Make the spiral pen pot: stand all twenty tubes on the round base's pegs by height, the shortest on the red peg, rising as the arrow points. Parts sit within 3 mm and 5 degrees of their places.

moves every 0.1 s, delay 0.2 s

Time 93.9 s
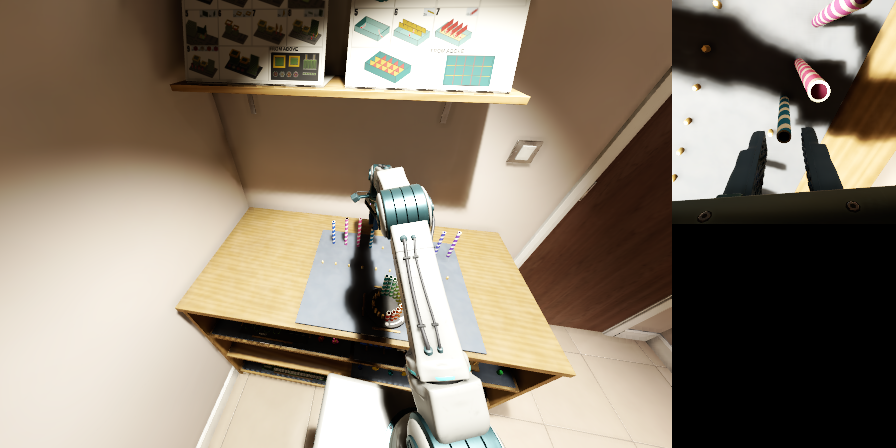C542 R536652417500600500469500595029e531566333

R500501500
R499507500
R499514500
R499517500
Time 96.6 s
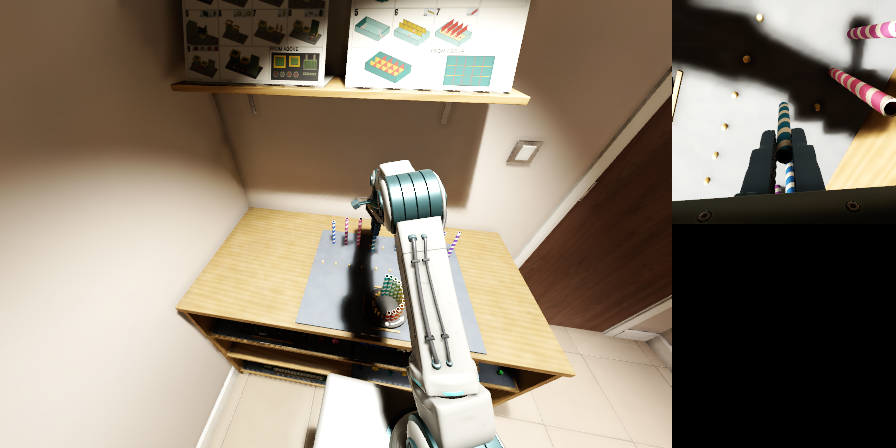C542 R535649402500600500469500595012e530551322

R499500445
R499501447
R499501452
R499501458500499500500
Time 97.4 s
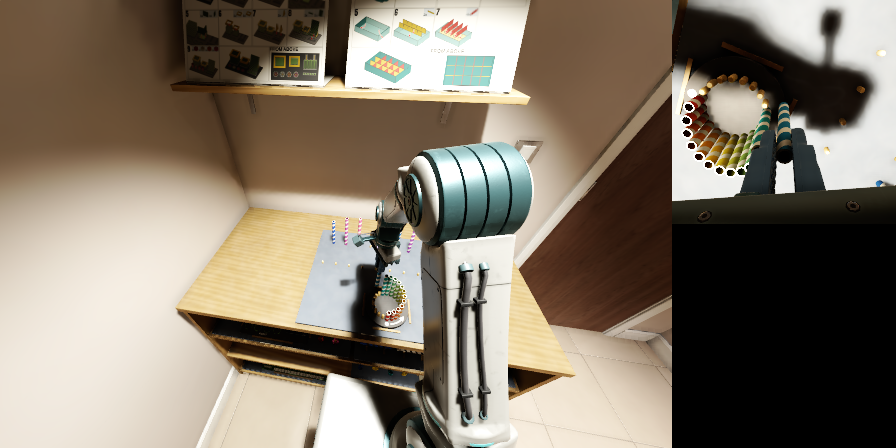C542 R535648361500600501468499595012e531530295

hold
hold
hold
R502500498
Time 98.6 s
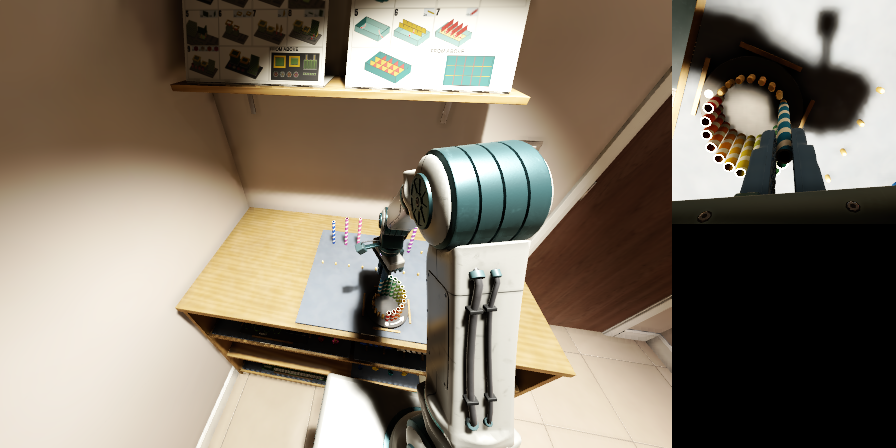C542 R536650356500600500469500595012e532529293

R500511500
R500507500
hold
hold
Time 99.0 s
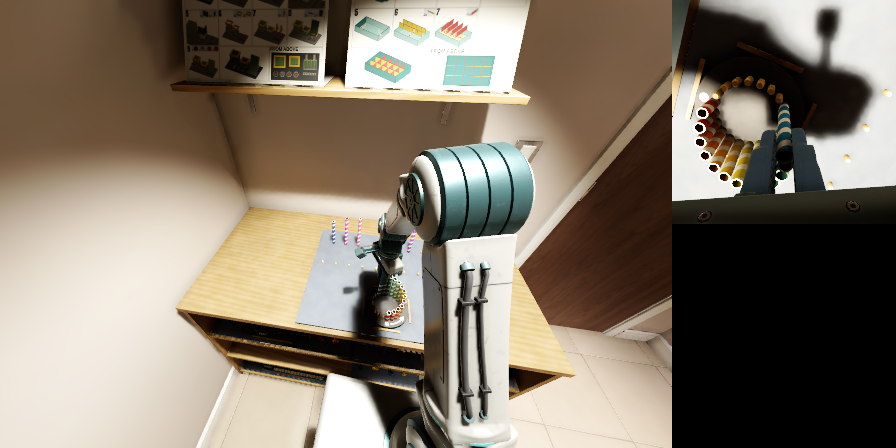C542 R536655356500600500469500595012e532530296

R500500500
R500500500500500500510
hold
hold
hold
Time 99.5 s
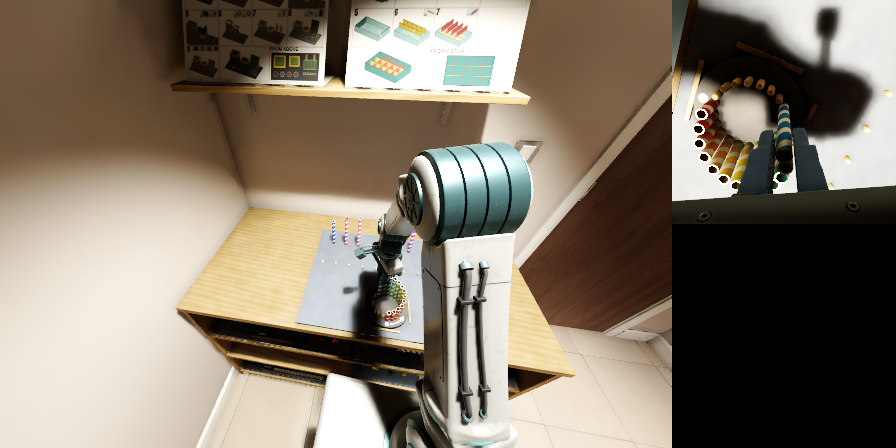C542 R536655356500600500469500595022e532531296

hold
hold
R500490500
R501480501
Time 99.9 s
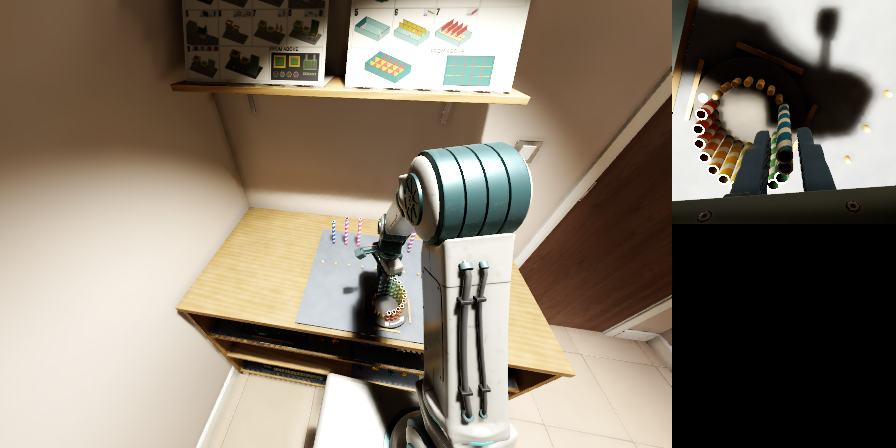C542 R536655356500600500469500595022e532531296

R505477509500499500500
R510482519500498500506
R515490530499496500500e500508515
R518496537500494500500
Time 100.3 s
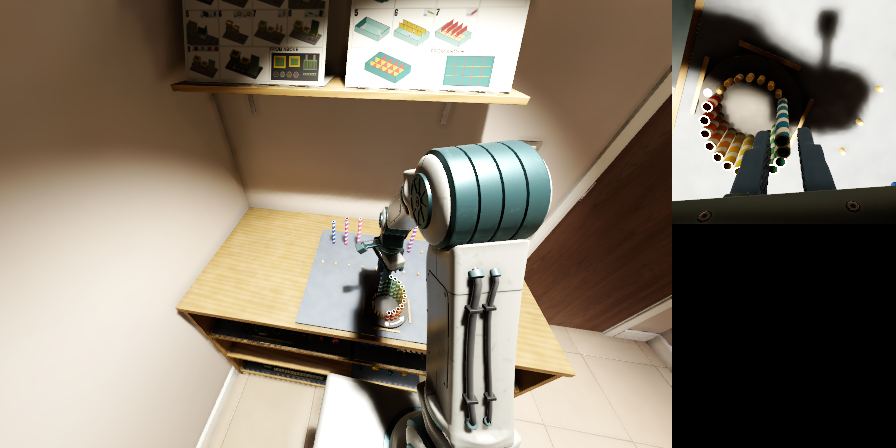C541 R537648358500600501468499595022e532529293

R520500544500493499500
R523502548500493500500
R524504550500492500500
R524504551500492500500
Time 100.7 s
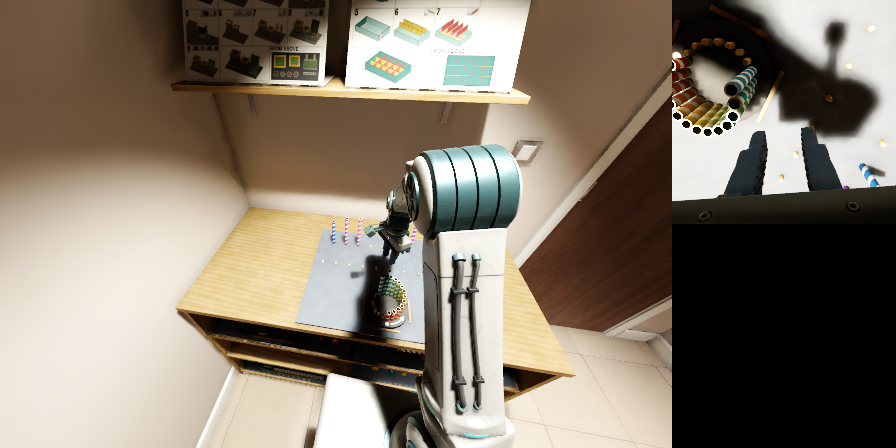C542 R544646373500600500461500592028e533534302

R523503550501492500500
R523502549501492500500
R522502544501493500500
R519503539500494500500
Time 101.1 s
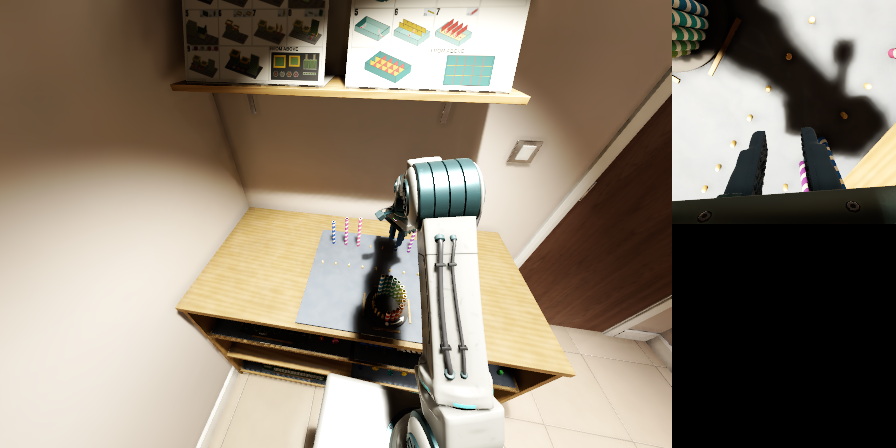C542 R554647394500600500450500587028e538546317

R515504529500495499500
R511506520501497499500
R505504510501498500500
hold
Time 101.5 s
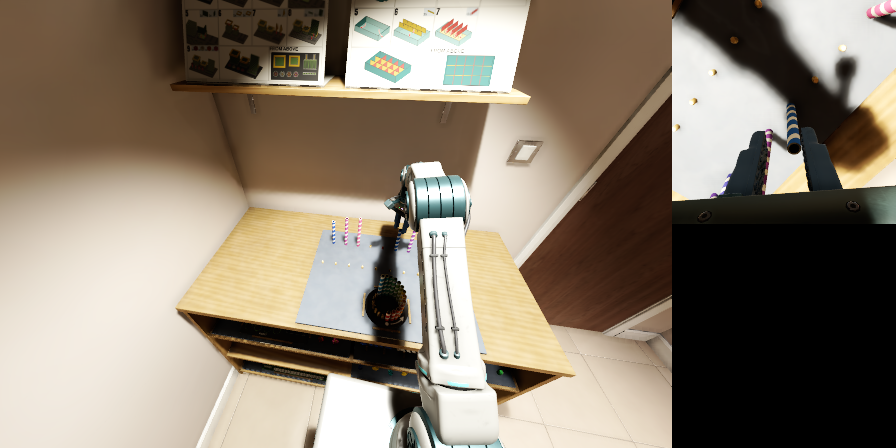C542 R562649410500600499442501582028e544559329

hold
hold
hold
R500507500
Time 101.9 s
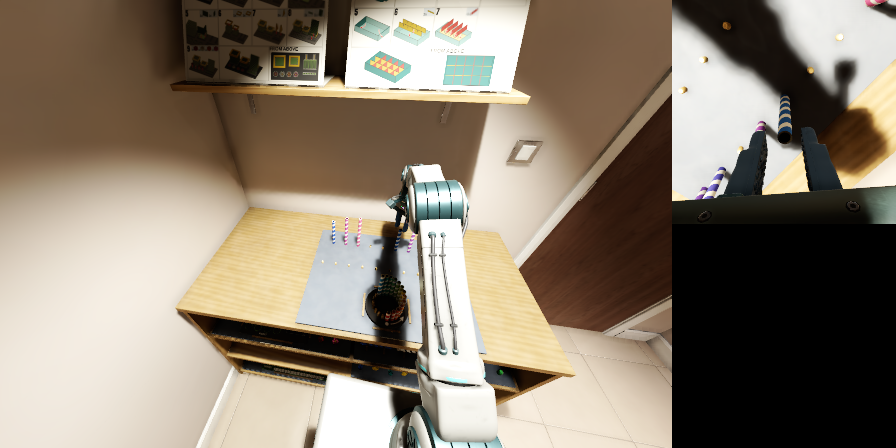C542 R563650413500600500441500581028e545561331

R500514500
R499517500
R500515500
R500508500
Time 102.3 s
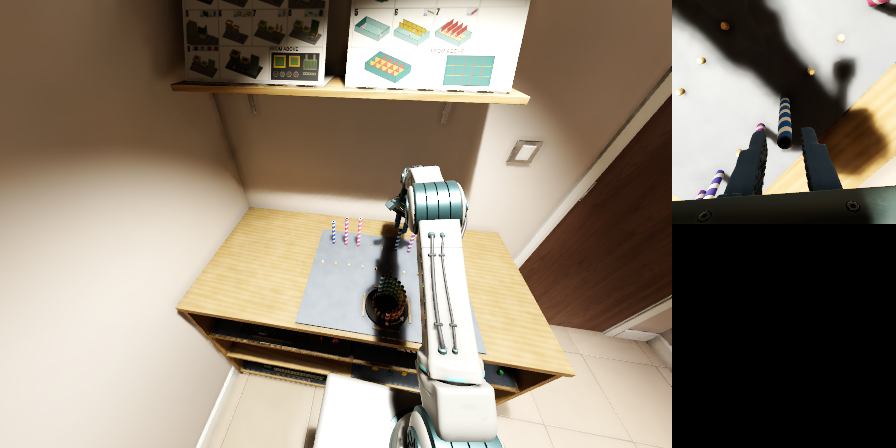C542 R563653413500600500441500581028e545562332

R500503500
R500500500
R500500500500500500482
hold
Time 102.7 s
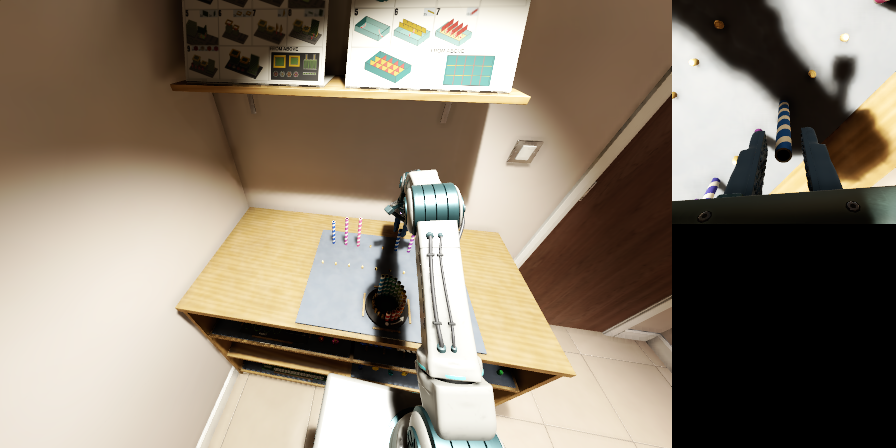C542 R563657413500600500441500581028e545564332

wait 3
R500500500500500500497
R500500500500500500497
R500500500500500500497
R500500499500500500497
R500500499500500500497
R500500500500500500497
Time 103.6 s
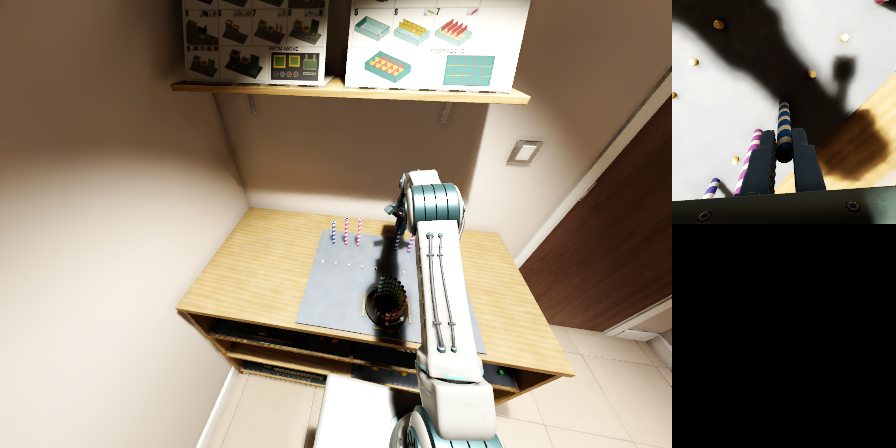C542 R563657413500600500441500581013e545564333

R500498500500500500497
R500489500500500500497
R500480499500500500497
R495479490500500500497
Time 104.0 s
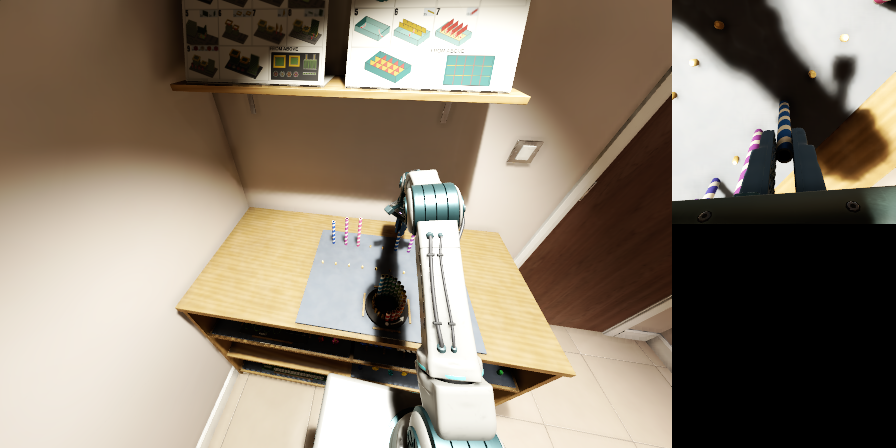C542 R563656412500600500441500581013e545564332

R489484479500500500497
R482489467500500500497
R477493459500500500497
R474497453500500500497
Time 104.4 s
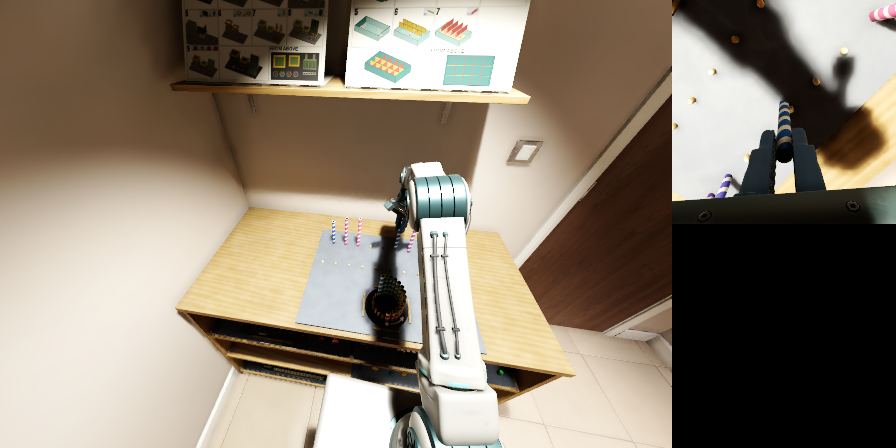C542 R560648407500600500441500581013e543557328

R472499451500500500497
R471499451500500500497
R470499452499500500497
R469499452499500500497
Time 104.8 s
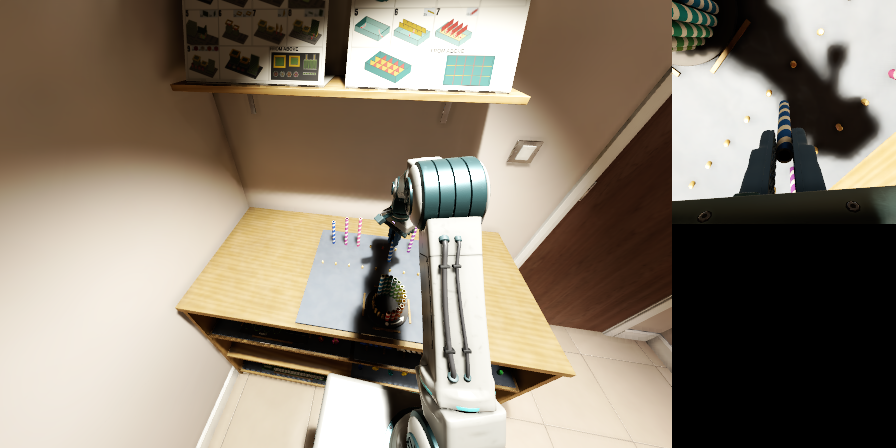C542 R549647387500600501441500581013e537542314

R469499453499500500497
R471499456500500500497
R476499460500500501497
R487500469499500501497
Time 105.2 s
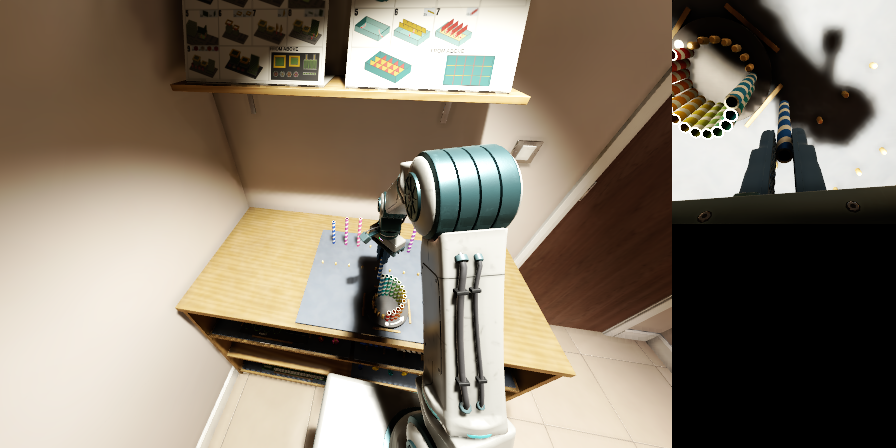C542 R536647367501600500441500581013e533533300

R497501478499500500497
R501502488
R501500496
hold
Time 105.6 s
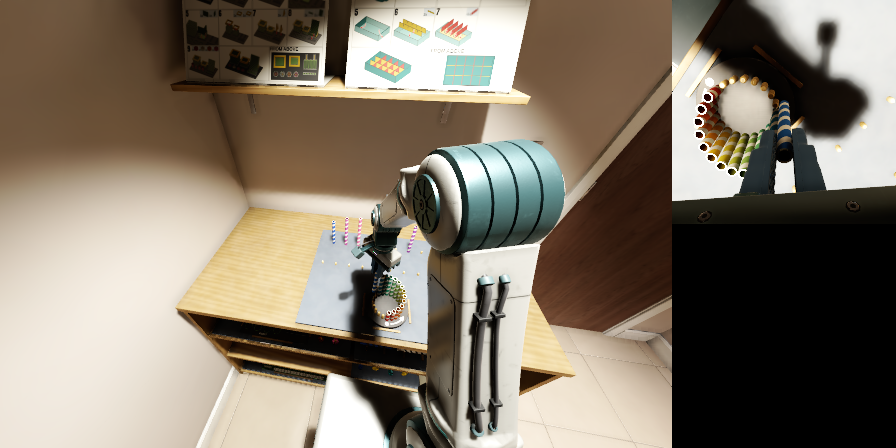C542 R531647355500600500441500581013e532528290

hold
R503501499
R505501497500500500497
R505501497500500500497
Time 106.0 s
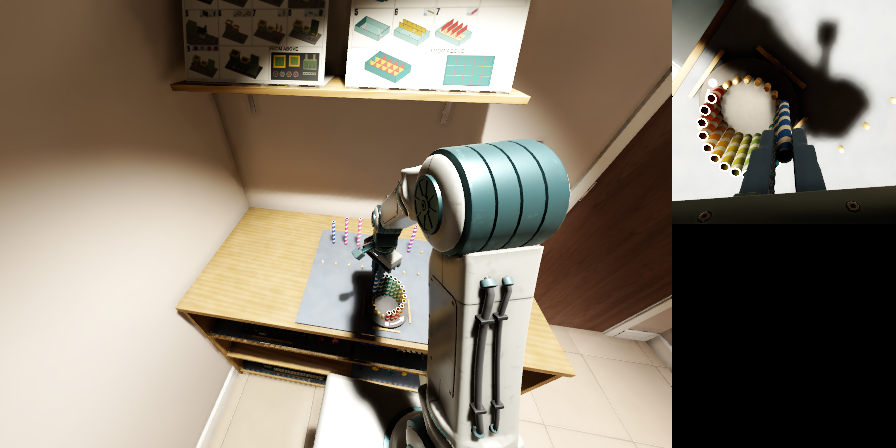C542 R532647355500600500441500581013e532527290

R504501498500500500497
R502502499500500500497
R501504500500500500497
R500507500500500500497
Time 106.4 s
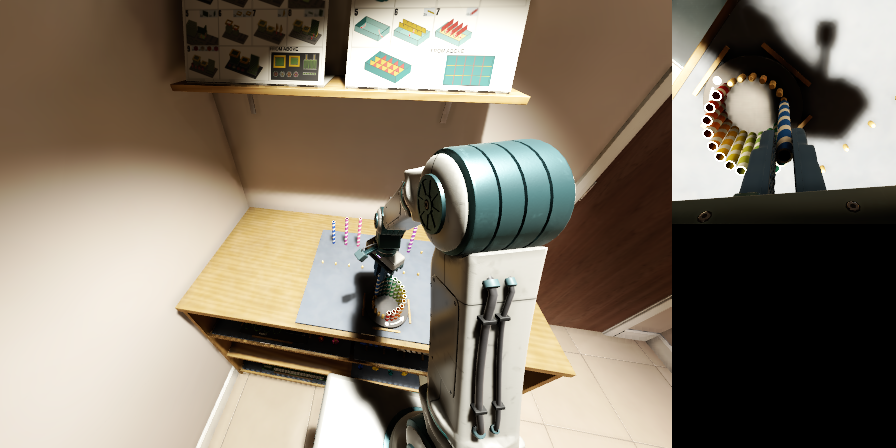C542 R533647354500600500441500581013e533527289

R500510500500500500497
R500512499500500500497
R500512499500500500497
R500507500500500500497
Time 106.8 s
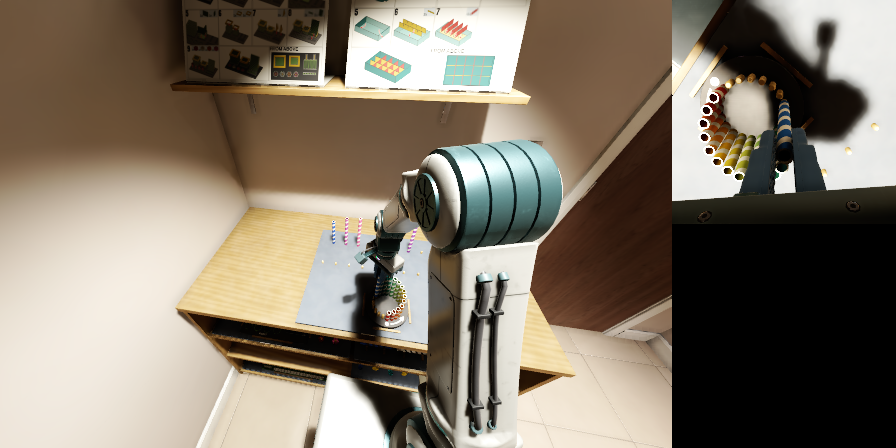C542 R534651354500600500441500581013e533528291

hold
R500500500
hold
hold
hold
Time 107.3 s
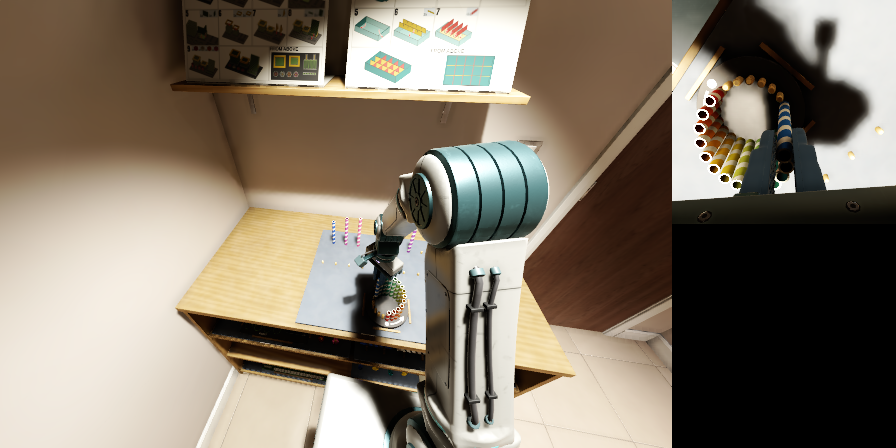C542 R534653354500600500441500581013e532529293

R500500500500500500509
hold
hold
hold
hold
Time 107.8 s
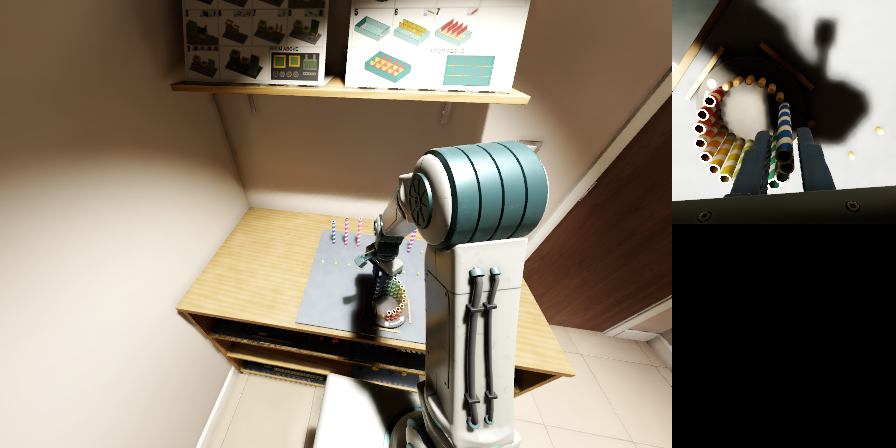C542 R534653354500600500441500581022e532529293

hold
R501490500
R501480502
R498476508500499500500
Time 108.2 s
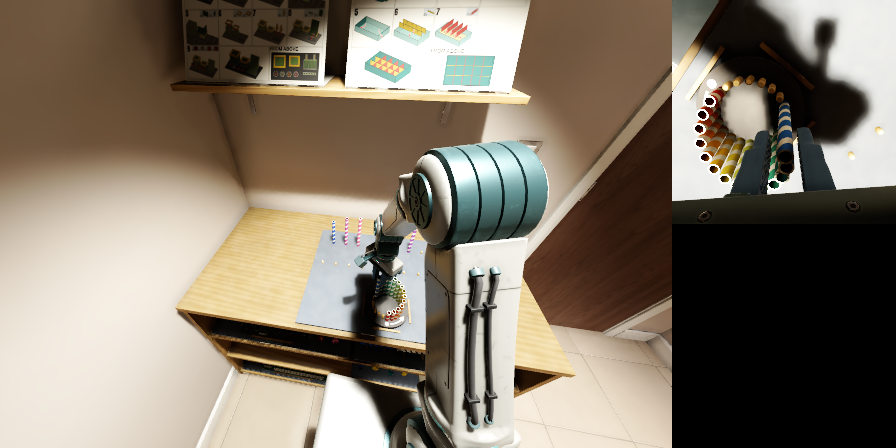C542 R534653354500600500441500581022e532529293

R493478515500498500506
R488482525500496500500
R484486531500495500500
R480491538500495500500
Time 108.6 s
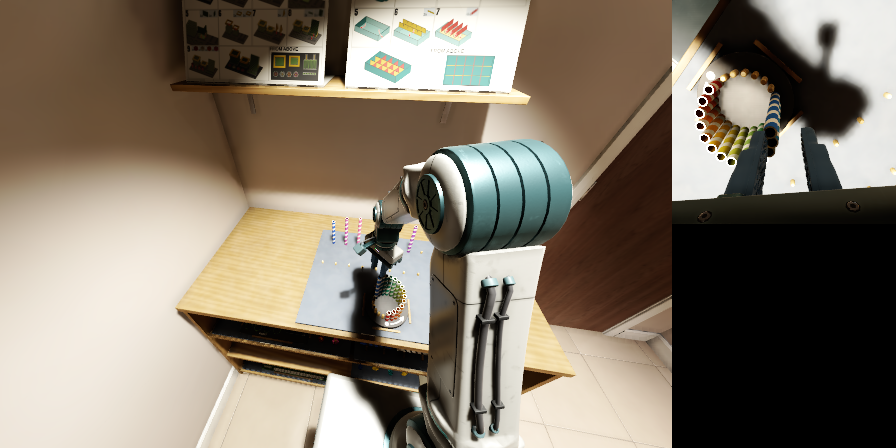C542 R532643358500600500440500580028e533527290

R476495543500495500500
R474498547500495500500
R473500548500494500500
R472502549500494500500
